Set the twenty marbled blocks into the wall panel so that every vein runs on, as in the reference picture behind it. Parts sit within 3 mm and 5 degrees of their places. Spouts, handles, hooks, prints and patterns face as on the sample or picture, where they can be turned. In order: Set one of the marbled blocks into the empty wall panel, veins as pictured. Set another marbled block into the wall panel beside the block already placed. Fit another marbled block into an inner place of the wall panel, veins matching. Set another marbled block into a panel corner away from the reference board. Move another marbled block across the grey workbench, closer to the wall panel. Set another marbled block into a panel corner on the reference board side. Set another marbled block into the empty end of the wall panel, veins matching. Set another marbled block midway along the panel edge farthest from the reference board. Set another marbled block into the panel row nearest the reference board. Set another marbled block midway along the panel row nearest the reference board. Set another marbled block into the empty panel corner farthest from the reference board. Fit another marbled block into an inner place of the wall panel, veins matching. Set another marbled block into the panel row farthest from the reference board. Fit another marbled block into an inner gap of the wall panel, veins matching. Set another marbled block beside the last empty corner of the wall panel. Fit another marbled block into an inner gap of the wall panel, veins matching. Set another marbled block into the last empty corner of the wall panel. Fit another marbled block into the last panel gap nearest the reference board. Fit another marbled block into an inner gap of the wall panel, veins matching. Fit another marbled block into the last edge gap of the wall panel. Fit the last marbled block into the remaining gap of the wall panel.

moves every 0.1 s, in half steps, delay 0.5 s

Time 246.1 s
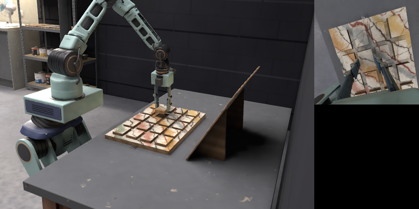C519 R512630621506599512590500457050e446499613

hold
R500504500
R498510501503500500500
R498514501
R500516500
R500516500
R500514500
R499512498
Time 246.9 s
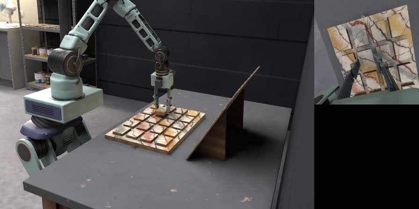C519 R512631621506599512590500457050e447499614

R500510500
R500508500
R500504500
R500504500
hold
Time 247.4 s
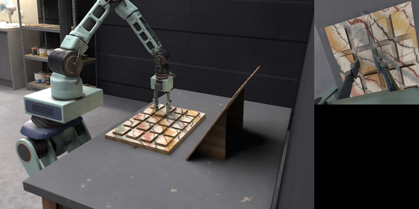C519 R512635621506599514590501457050e449501614

hold
R500504500500500500510
R500502500500500500505
R500498500
R498488501
R498462501
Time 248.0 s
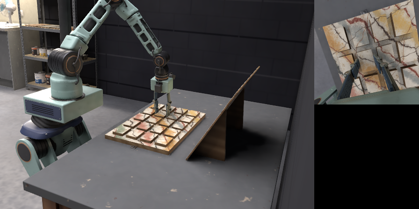C519 R512636621506599513590501457050e450502614

R500436500500500500515
R502430499
R500436500497502502500
R500444500491502504500
R500450500485500506500
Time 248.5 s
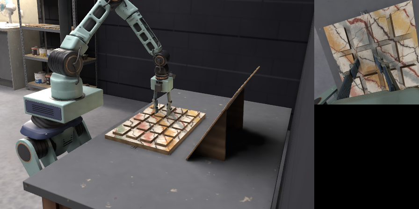C519 R512635621506599513590501457055e450501614

R500462500485500506500
R502474499487500507500
R500484497491500504500
R500492500494500502500
hold
